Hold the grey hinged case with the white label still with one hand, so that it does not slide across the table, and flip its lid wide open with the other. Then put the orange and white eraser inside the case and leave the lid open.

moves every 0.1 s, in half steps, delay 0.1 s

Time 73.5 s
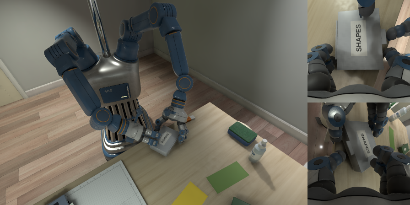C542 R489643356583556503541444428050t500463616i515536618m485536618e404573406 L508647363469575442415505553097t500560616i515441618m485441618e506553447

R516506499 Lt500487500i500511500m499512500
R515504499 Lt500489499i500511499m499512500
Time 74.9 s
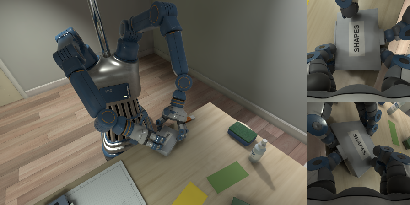C542 R494644353582556503533456416054t500459616i515536618m487536618e409578408 L508647363471575440415509552075t500547616i515449617m484449617e507553449

R503484495512508500500t500505499i500496499m498496499 L496506501
R503484495512508500500t500507499
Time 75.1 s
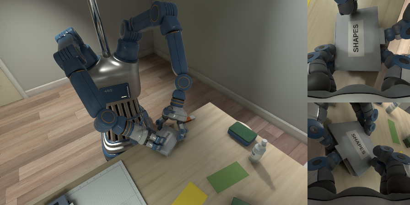C542 R495643353583556503530460414055t500458617i515536618m487536618e410578408 L508647363472575440415510552075t500546615i514448617m484449617e507552449

R503482495513510498500m498496499 Lt500480496i501523498m503521498
R503480495511510498500
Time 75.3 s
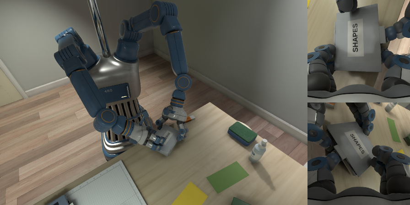C542 R495642352582557503529464411054t500457616i515533617m487535617e410578408 L508647363472575440415510552075t500546615i514448617m484449617e507553449

R505478495506506499500 L496504501502502500500
R507480495t500505499 L496502499504502503500
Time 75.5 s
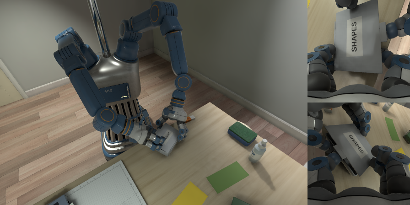C542 R495640352583556503525467409051t500460616i515532617m486533617e410577408 L508647363472575440415510552076t500546615i515448617m484449617e507553449

R505486497t500502500i500503501m500503501 L498502500t500479495i500525497
hold
